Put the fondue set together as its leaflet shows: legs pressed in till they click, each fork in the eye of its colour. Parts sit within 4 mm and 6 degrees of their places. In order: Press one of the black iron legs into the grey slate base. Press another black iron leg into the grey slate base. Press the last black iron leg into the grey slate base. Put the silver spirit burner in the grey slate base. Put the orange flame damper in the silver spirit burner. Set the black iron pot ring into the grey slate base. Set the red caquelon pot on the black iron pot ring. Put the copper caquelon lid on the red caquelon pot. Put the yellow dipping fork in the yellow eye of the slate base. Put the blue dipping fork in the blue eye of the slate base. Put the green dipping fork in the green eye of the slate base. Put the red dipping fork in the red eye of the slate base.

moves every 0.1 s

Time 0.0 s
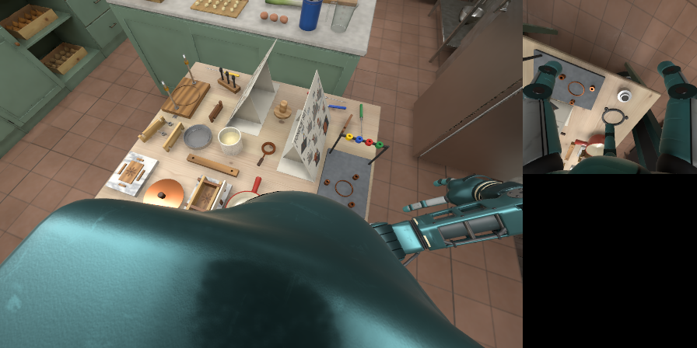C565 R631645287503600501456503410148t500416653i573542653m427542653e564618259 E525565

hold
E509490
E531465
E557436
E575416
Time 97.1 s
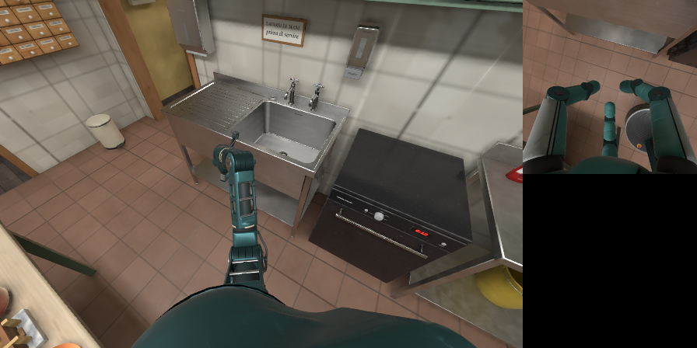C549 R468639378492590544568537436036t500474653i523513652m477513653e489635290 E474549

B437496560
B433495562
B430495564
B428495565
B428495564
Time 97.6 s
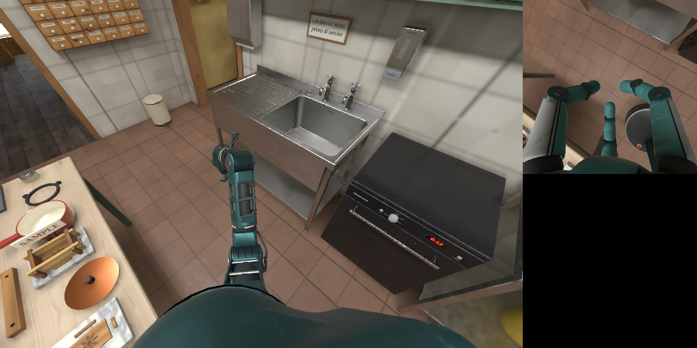C549 R468639378492590544568537437036t500474653i523513652m477513653e489635290 E474549

B429495564
B431495561
B435495557
B439496552
B445496545
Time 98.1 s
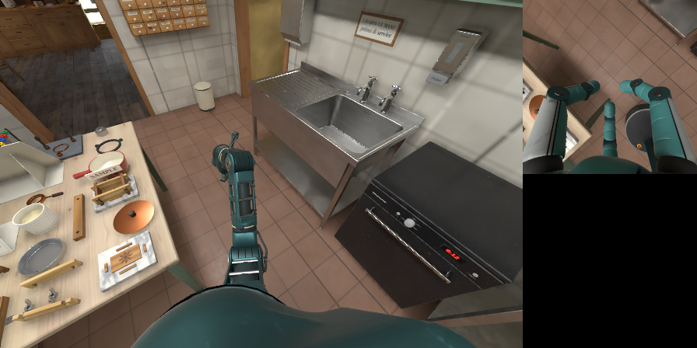C549 R467639378492590544568537437036t500474653i523513652m477513653e488635291 E474549

B452497539
B460497533
R500501503 B469498525
R500501503 B478498516
R501501503 B487499508
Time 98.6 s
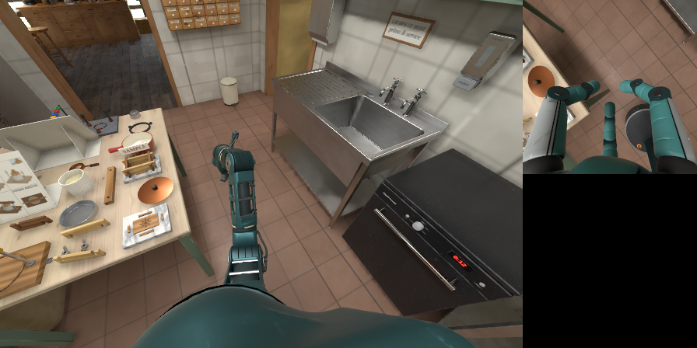C549 R467639378492589544568537437036t500474653i523513652m477513653e488635291 E474549

B496499504
B502499510
B506499522
R498501501 B509499536
B511499547
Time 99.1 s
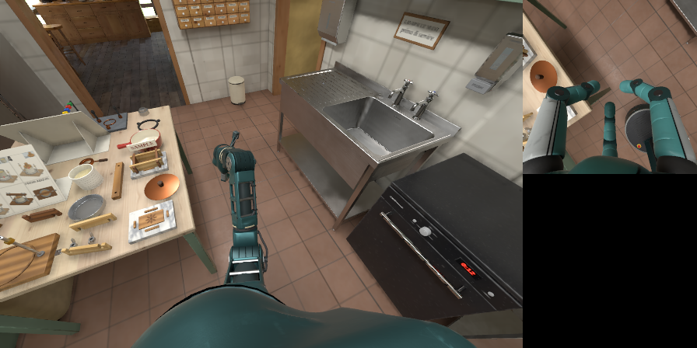C549 R468639378492590544568537437036t500474653i523513652m477513653e487635290 E474549

R497500500 B513499557
B515500566
R499500500 B517500574
R499501500 B519500581
B520501585
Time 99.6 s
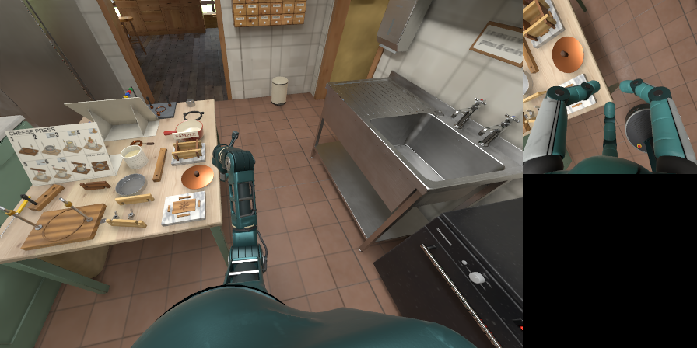C549 R467639378492590544568537437036t500474653i523513652m477513653e488635290 E474549

B520501589
B521501590
R499499499 B521501588
B520501585
B518501580
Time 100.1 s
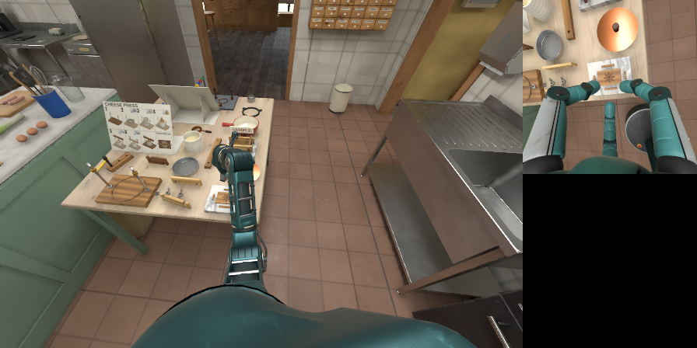C549 R467639378492590544568537436036t500474653i523513652m477513653e488635290 E474549

B517501573
R501499499 B515501565
B513501554
B510500542
R502500500 B507500529
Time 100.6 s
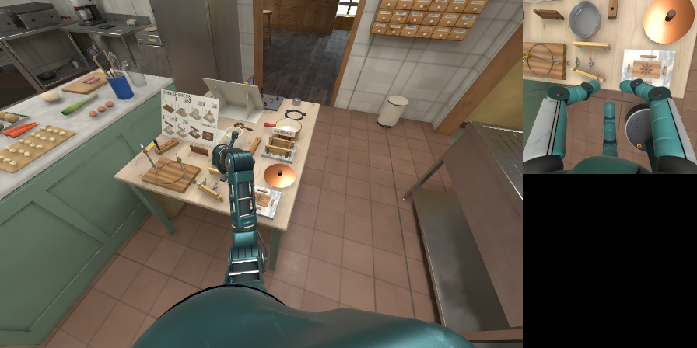C549 R467639378492590544568537436036t500474653i523513652m477513653e488635290 E474549

B504500516
R503499499 B504500505
R502499499 B507500501
B514500502
B522500507
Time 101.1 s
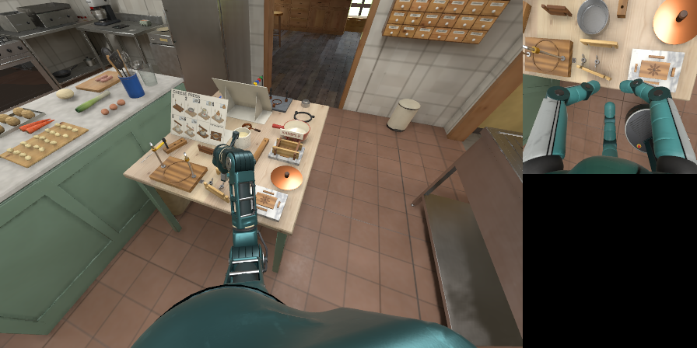C549 R468639378492589544568537437036t500474653i523513652m477513653e488635292 E474549

B530500512
B537501517
B543501520
B549502520
B554502521
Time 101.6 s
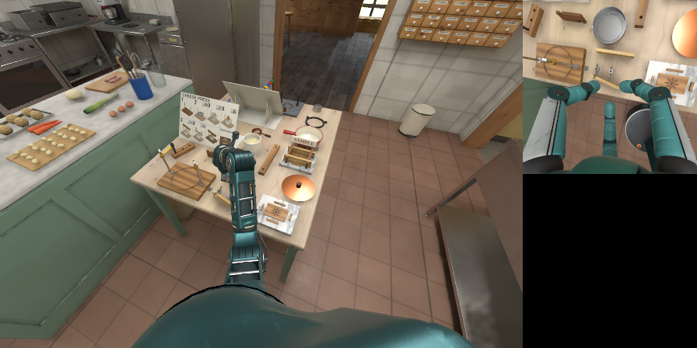C549 R468639378492590544568537437036t500474653i523513652m477513653e488635291 E474549

B559502521
B564502522
B568502523
B570503523
B572503523
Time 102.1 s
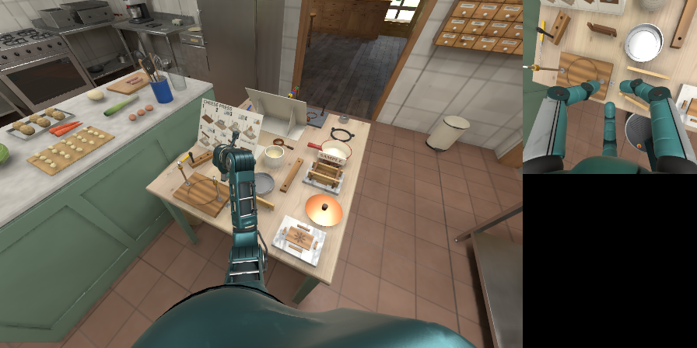C549 R468639378492590544568537437036t500474653i523513652m477513653e488635290 E474549

R499500500 B574503521
B574502520
B574502520
B573502521
B571502521
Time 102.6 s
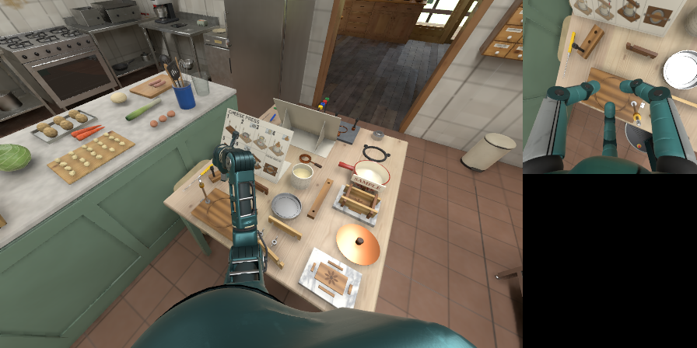C549 R468639378492590544568537437036t500474653i523513652m477513653e488635290 E474549

B568502519
B564502518
R501499498 B560502516
B556501515
B550501513
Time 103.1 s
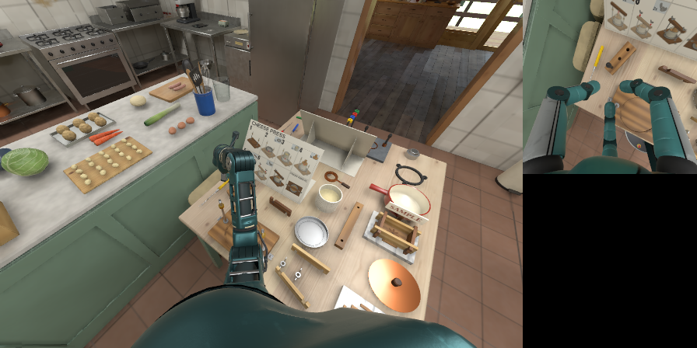C549 R468639378492590544568537436036t500474653i523513652m477513653e489635290 E474549

B544501512
B537501511
B531501508
B523501506
B516501503
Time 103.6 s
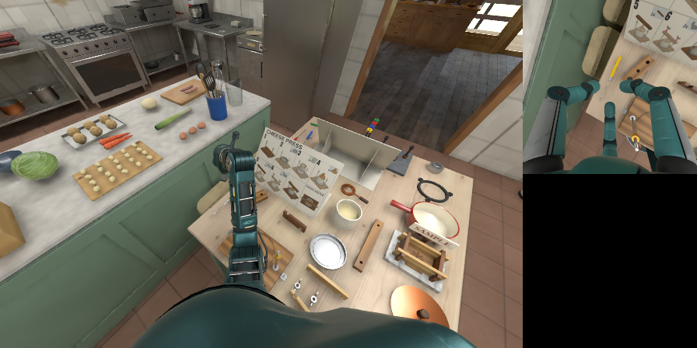C549 R468640378492590544568537436036t500474653i523513652m477513653e489635290 E474549

hold
hold
hold
hold
hold
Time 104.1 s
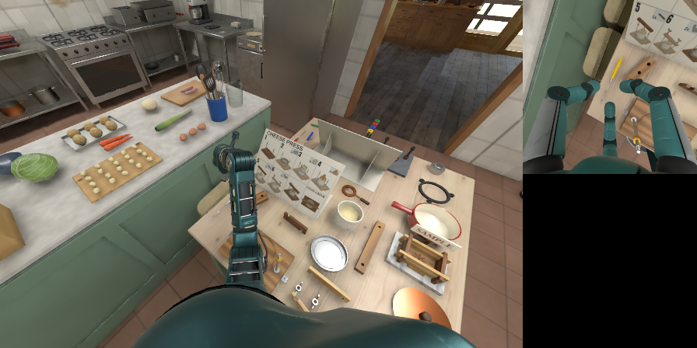C549 R468639378492590544568537437036t500474653i523513652m477513653e488635291 E474549

hold
hold
hold
hold
R506511500497500499500 B500500500
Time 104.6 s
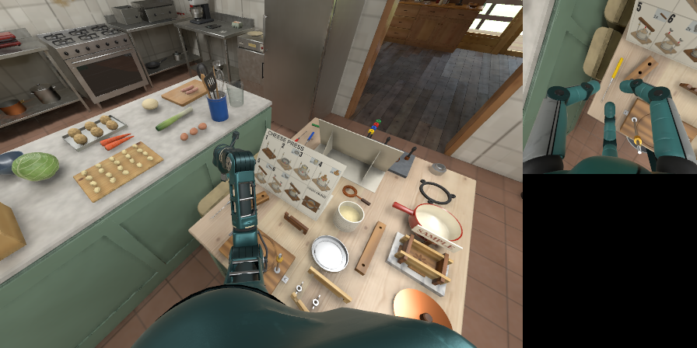C549 R468639378492590544568537437036t500474653i523513652m477513653e488635290 E474549

R512523502493500499500
R515529503489500498500
R514528503486499497500
R514527503484499497500
R513527503483500497500
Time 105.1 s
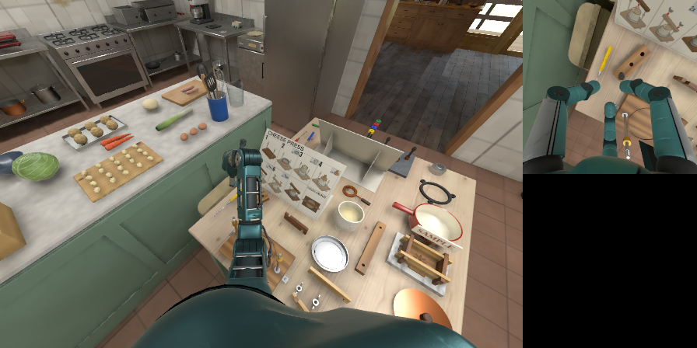C549 R475653378495597524570520431036t500474653i523513652m477513653e491632294 E474549

R510529502483500497500
R508531502485499497500
R506532502489499497500
R504532501494500498500
R501526500
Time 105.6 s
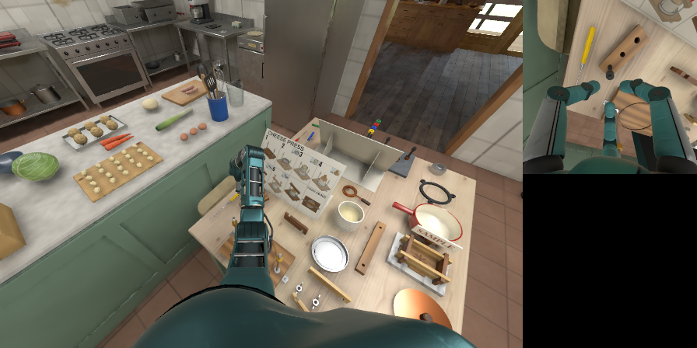C549 R479670379500600500571500429036t500474653i523513652m477513653e492626301 E474549

R500518499500500500500
R500510500
R500506500
hold
hold
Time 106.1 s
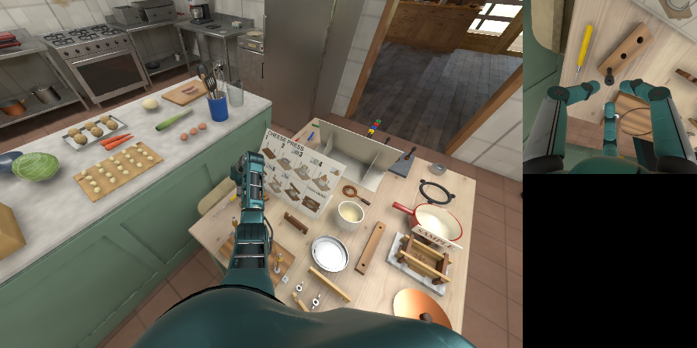C549 R479676379500600500571500429036t500474653i523513652m477513653e492627301 E474549

hold
hold
hold
R499511500
R499521501499500500500
R499523500
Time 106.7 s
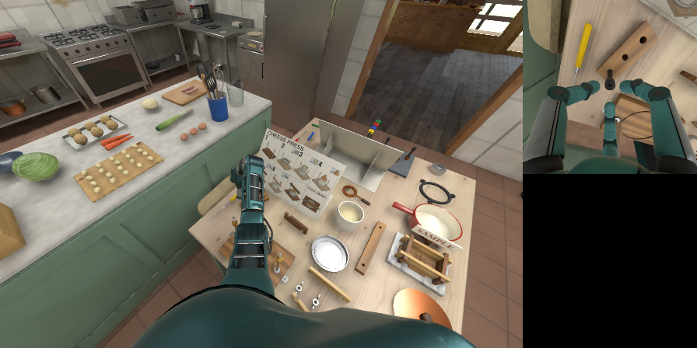C549 R479681379500600499570500429036t500474653i523513652m477513653e492627301 E474549

R500519501
R500518500
R500515500
R500509500
hold
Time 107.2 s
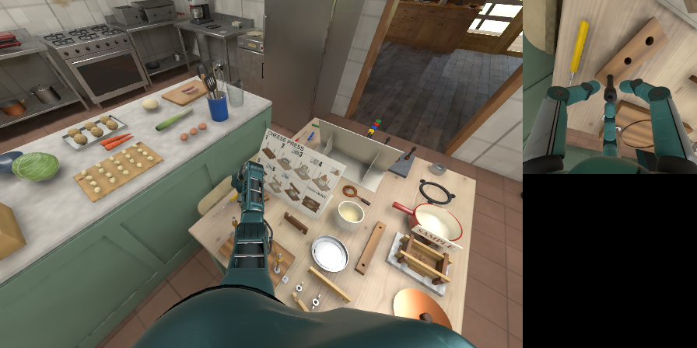C549 R479688379500600499570500429036t500474653i523513652m477513653e492627301 E474549

hold
Rt500503500i498499500m503498500
Rt500505500i496498500m505497500
Rt500505500i496498500
Rt500505500i496497500m505497500
Rt500505500i496497500m505497500
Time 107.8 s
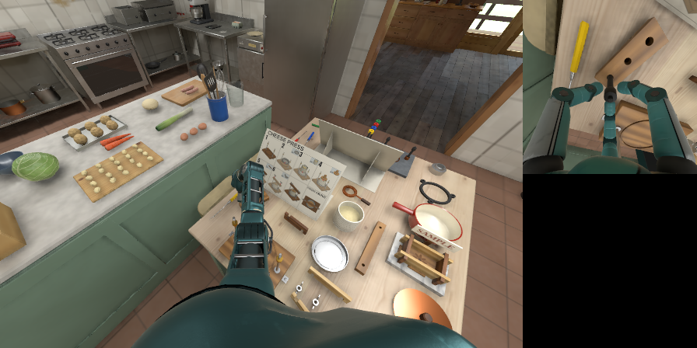C549 R479688379500600500570500429025t500480653i519511653m482510653e492627301 E474549

Rt500505500i496497500m505497500
Rt500505500i495497500m505497500
Ri495497500m503498500
Rt500505497i493496496m508496496
Rt500511494i486492492m515491491
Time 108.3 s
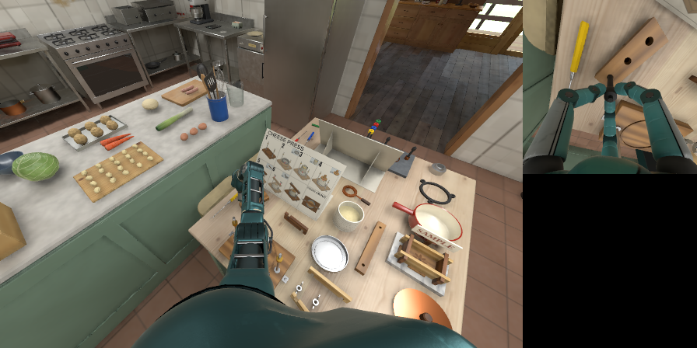C549 R479688379500600500570500429015t500484653i515508653m486508653e492627301 E474549

Rt500515491i481489487m520488486
Rm519489487
Rt500514493
Ri482490489
hold
R500498500
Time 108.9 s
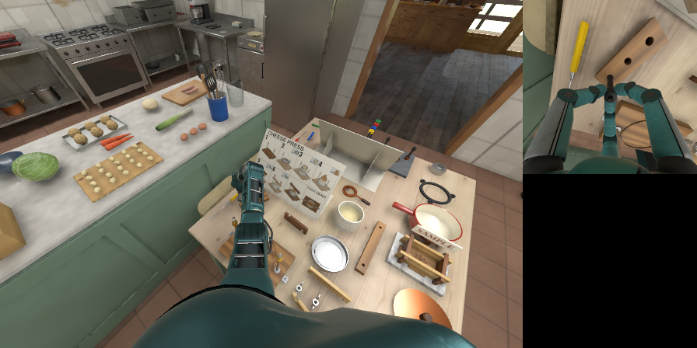C549 R479688379500600500570500429014t500485652i514508652m487507652e492627301 E474549

R500491500
R500482500
R498473499501500500500
R495467498503499500500
R483469495509498501500
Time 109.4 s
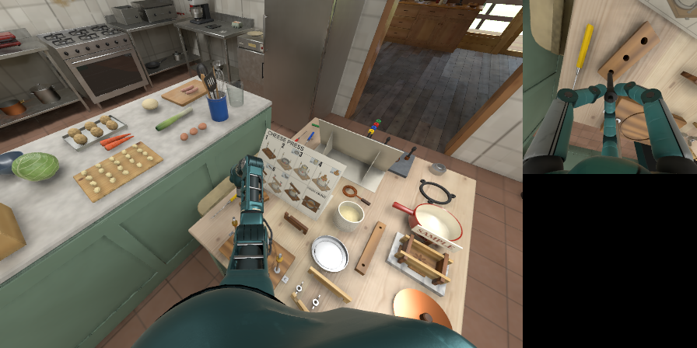C549 R478678379500600502571501429014t500485652i514508652m487507652e491628300 E474549

R472475491514497502500
R464484487516495503500
R462491486516494503500
R460494482514493504500
R459493476512492504500
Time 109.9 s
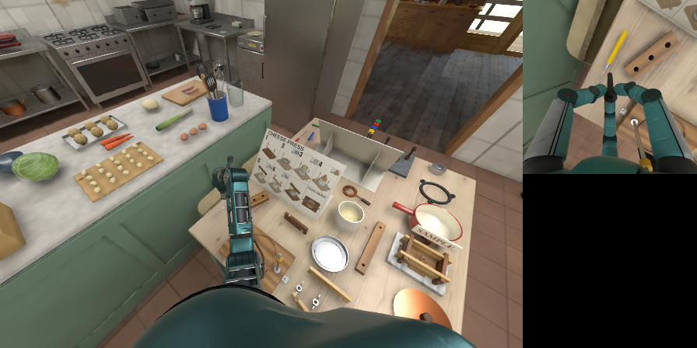C549 R460670373494596528576523439014t500485652i514508652m487507652e486639284 E474549

R463491469508491502500
R469490461504490501500
R482490455502491500500
R494490451501491499500
R506490449500492498500
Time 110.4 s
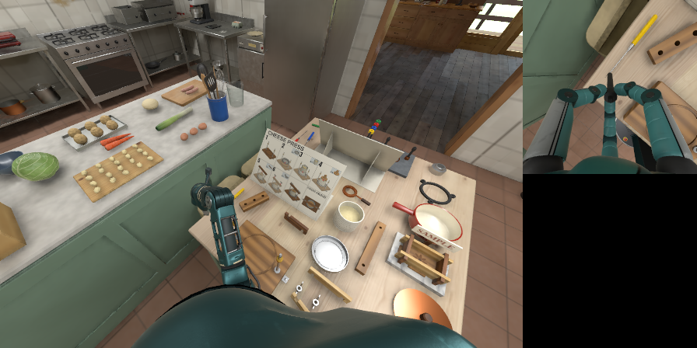C549 R447664353487593536585529455014t500485652i514508652m487507652e485646268 E474549

R515491450500492498500
R522493453500493498500
R525494456501495499500
R523495463501497499500
R520496472
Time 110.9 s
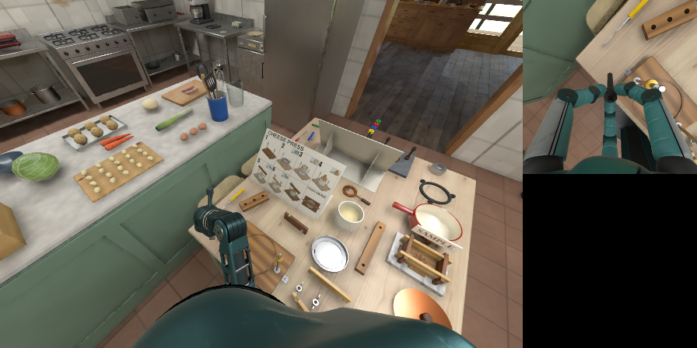C549 R455660330486592536589528465014t500485652i514508652m487507652e491651249 E474549

R512498485
hold
hold
hold
hold
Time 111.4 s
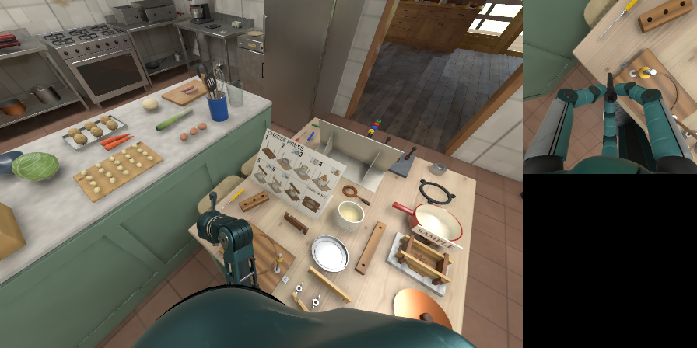C549 R459660325486592536590527465014t500485652i514508652m487507652e492651245 E474549

hold
B498500499
B493500498
B486500496
B477500494
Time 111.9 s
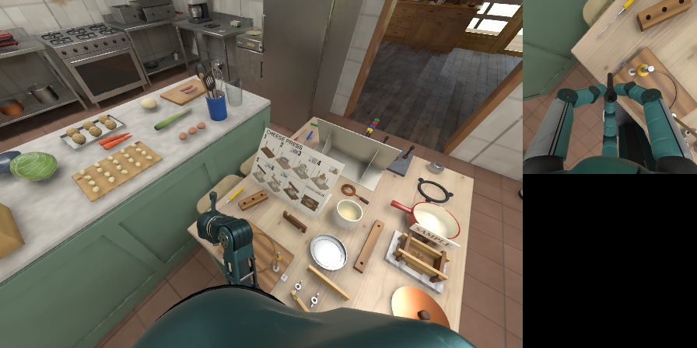C549 R459660324486592536590527465014t500485652i514508652m487507652e492651245 E474549

B469500492
B462500490
B455500488
B449501486
B444501484
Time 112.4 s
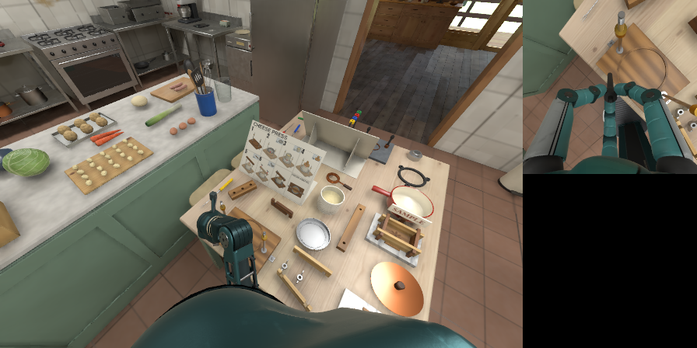C549 R459660325486592536590527465014t500485652i514508652m487507652e492651245 E474549

B439501483
B435501483
Rt500513493i481490488 B431501481
B428501480
R501500499 B427501479
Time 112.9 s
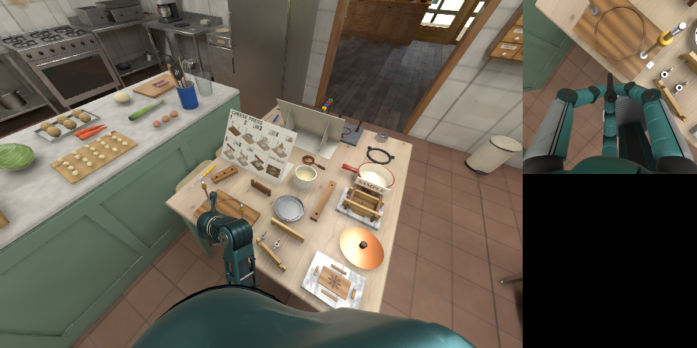C549 R459660325486592536590527465014t500485652i514508652m487507652e493651242 E474549

R501500500 B426501479
B426501479
B427502479
B430502479
B432501482
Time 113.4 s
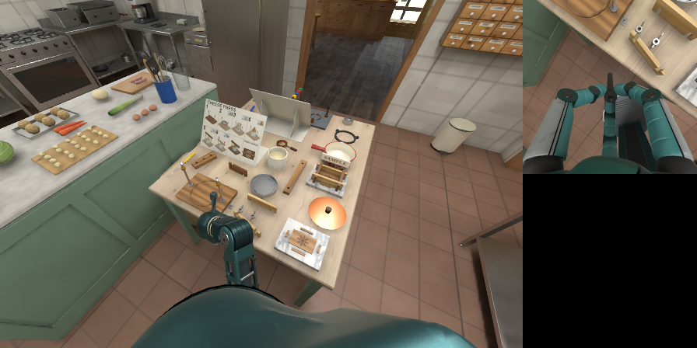C549 R459660325486592536590527465014t500485652i514508652m487507652e491651246 E474549

R499500500 B436501484
B440501483
B445501484
R499500501 B450501486
B457501488
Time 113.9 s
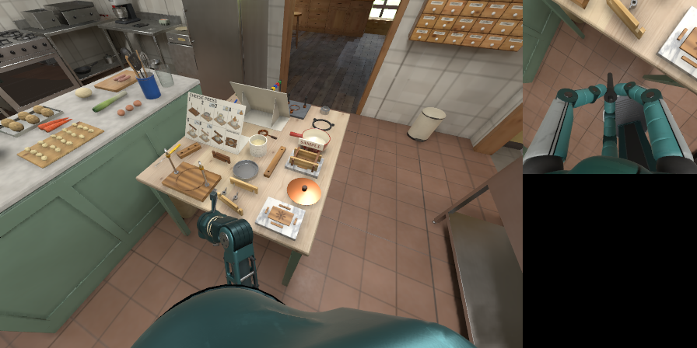C549 R459660325486592536590527465014t500485652i514508652m487507652e491651246 E474549

B464501490
B471500493
B479500496
B487500497
B494500497
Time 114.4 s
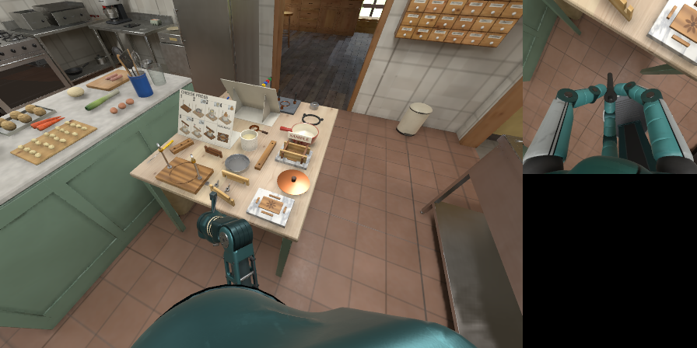C549 R459660325486592536590527465014t500485652i514508652m487507652e491651246 E474549

B498500493
B497500484
B493501471
B490501461
R503498498 B487501452
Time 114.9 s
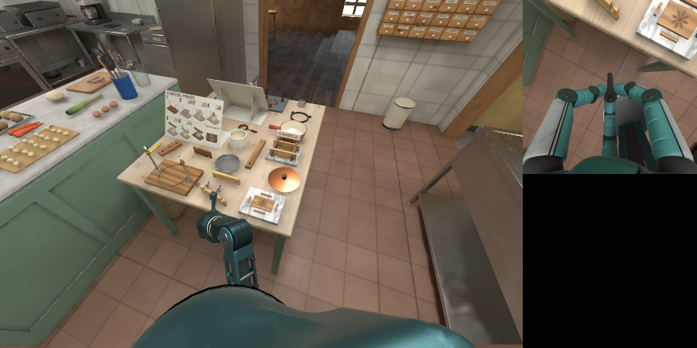C549 R459660325486592536590527465014t500485652i514508652m487507652e492651245 E474549

B484501444
B482501437
B481501431
B479502425
B478502421
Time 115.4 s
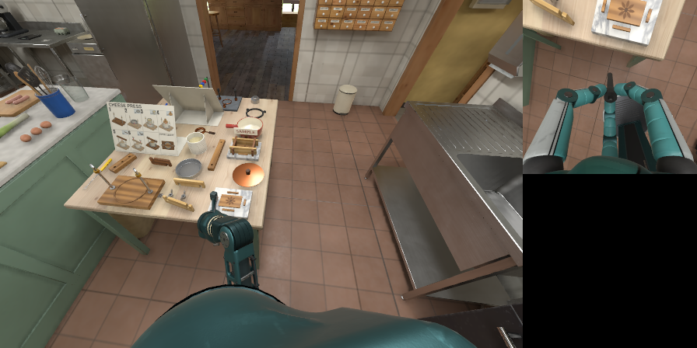C549 R460660325486592536590527465014t500485652i514508652m487507652e492651246 E474549

R501499499 B478502420
B478502420
B478502421
B479502424
B481502429
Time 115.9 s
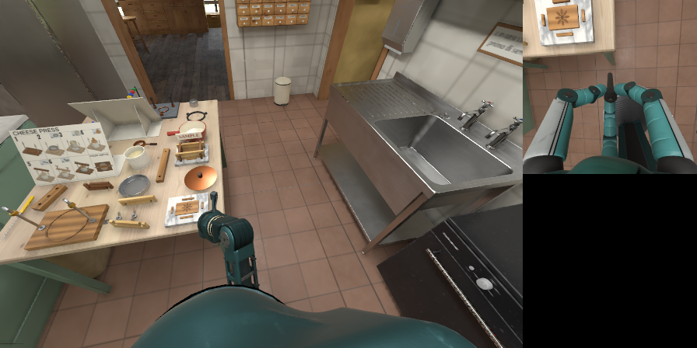C549 R460660325486592536590527465014t500485652i514508652m487507652e491651246 E474549

B483502435
B484502442
B486501450
R499500500 B489501460
B492501470
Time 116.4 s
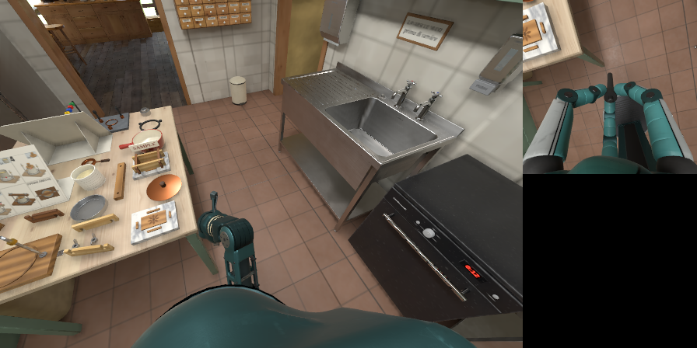C549 R459660325486592536590527465014t500485652i514508652m487507652e492651246 E474549

B495501480
R498500500
B505501493
B513501488
B522500478
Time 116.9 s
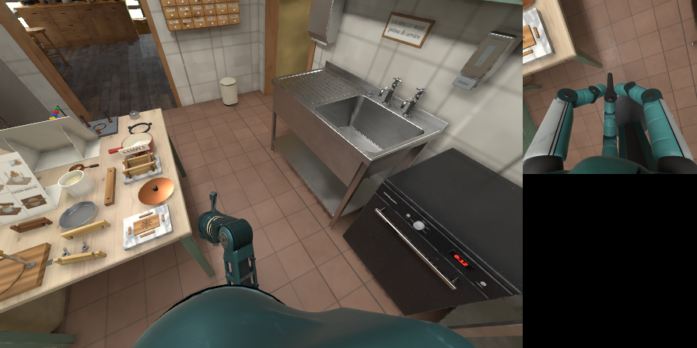C549 R459659325486592536590527465014t500485652i514508652m487507652e491651247 E474549

B531500468
R500501503 B539499460
B547498453
B554497447
B559497443
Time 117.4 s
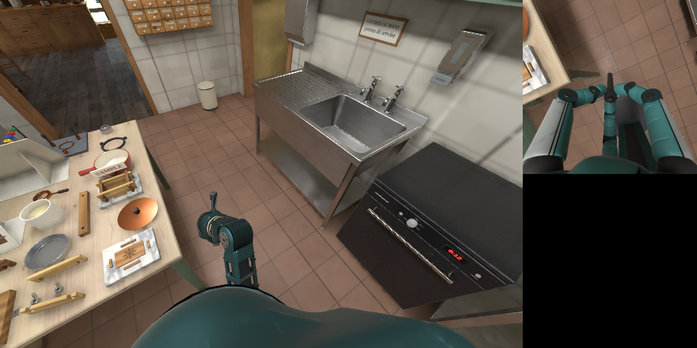C549 R459660325486592536590527465014t500485652i514508652m487507652e491651246 E474549

B564496440
R501500502t500512494i480490488 B568495437
B571495435
B572495437
R501500500 B573494437
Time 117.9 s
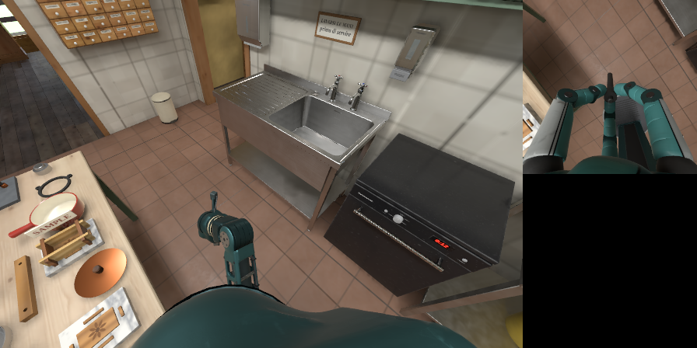C549 R460660325486592536590527465014t500485652i514508652m487507652e492651246 E474549

B571494438
B569495442
B566495448
B561496450
B555496455
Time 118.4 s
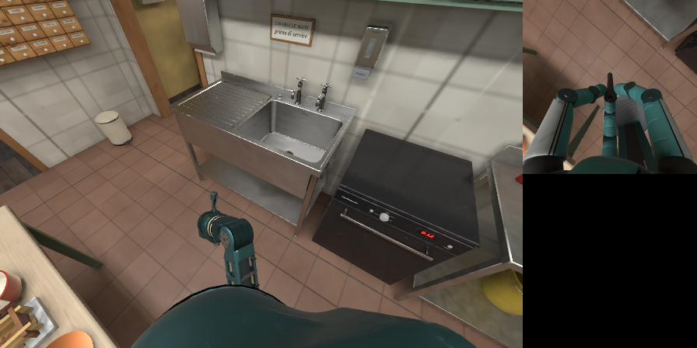C549 R460660325486592536590527465014t500485652i514508652m487507652e492651246 E474549

B549497462
Ri480490487 B542497469
R500499498i480490487 B533498475
Ri480490487 B524498482
R500498497i480490488 B515499490
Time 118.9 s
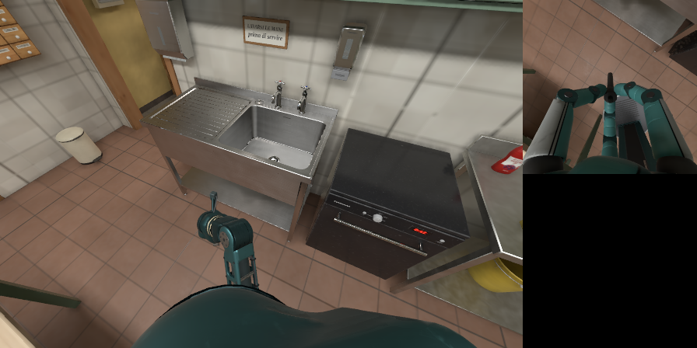C549 R459660325486592536590527465014t500485652i514508652m487507652e492651245 E474549

Ri480490488 B507499496
Ri480490488 B503499501
Ri480490488 B506499505
Ri480490488 B511499510
Ri480490488 B516499516
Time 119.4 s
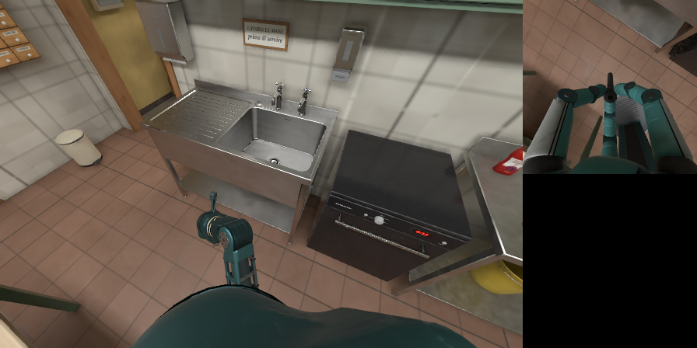C549 R459659325486592536590527465014t500485652i514508652m487507652e491651247 E474549

Ri480490488 B521499523
Ri480490488 B526500529
R499500500i480490488 B530500537
Ri480490488 B535501542
Ri480490488 B539501547
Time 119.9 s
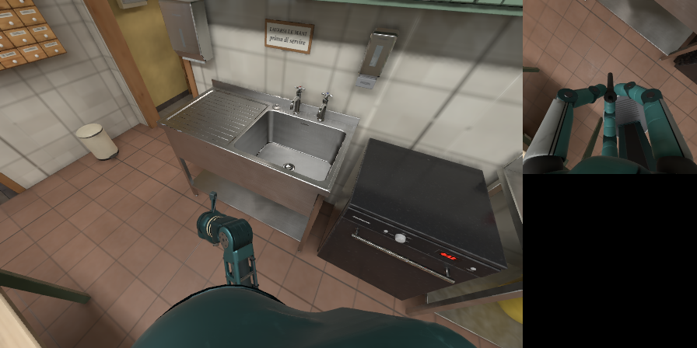C549 R459660325486592536590527465014t500485652i514508652m487507652e491651246 E474549

Ri480490488 B543502551
Ri480490488 B547502555
Ri480490488 B551503557
R499500500i480490488 B555504560
Ri480490488 B558504563
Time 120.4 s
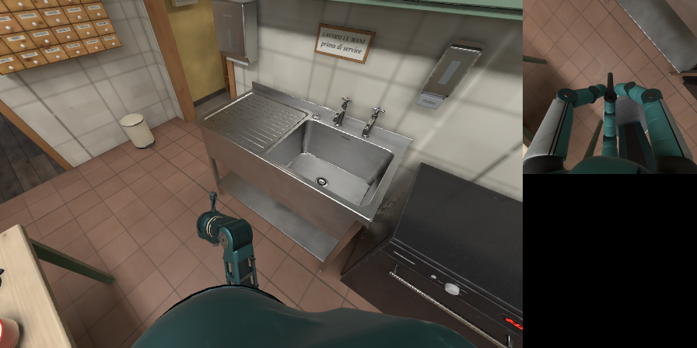C549 R459660325486592536590527465014t500485652i514508652m487507652e491651246 E474549

Ri480490488 B561505564
Ri480490488 B564505567
Ri480490488 B567506567
R498500500i480490488 B569506568
Ri480490488 B571506568
